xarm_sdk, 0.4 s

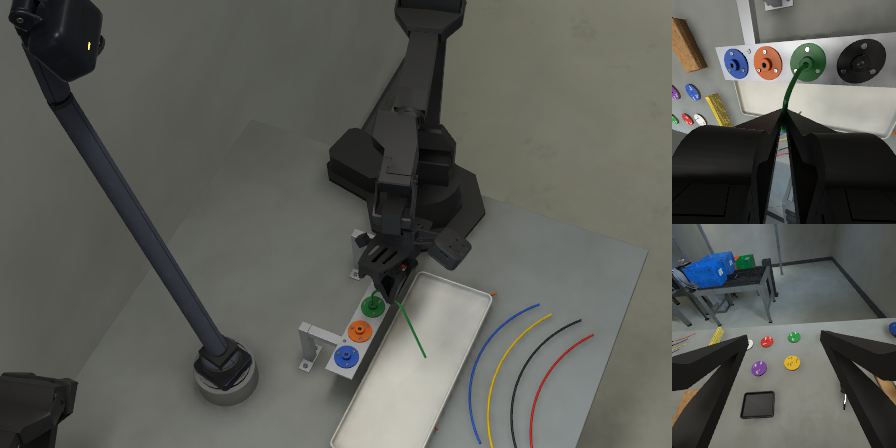R 267 -471 319, 87 27 -40, 27 -96 -7, 66. L 192 196 170, 17 -33 -93, -8 94 -34, 2. Camera 686 -435 1482, -40 43 -81, 79 61 -7
right.set_servo_cartesian([267.2, -471.5, 318.9, -170.3, -66.0, 6.7])
right.set_gripper_position(850)
left.set_servo_cartesian([191.9, 196.3, 170.2, -159.6, 7.9, -172.5])
left.set_gripper_position(26)

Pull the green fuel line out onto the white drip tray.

right.set_servo_cartesian([267.1, -471.4, 318.7, -170.2, -66.0, 6.6])
left.set_servo_cartesian([194.9, 195.2, 238.6, -159.7, 8.1, -172.5])
left.set_gripper_position(0)
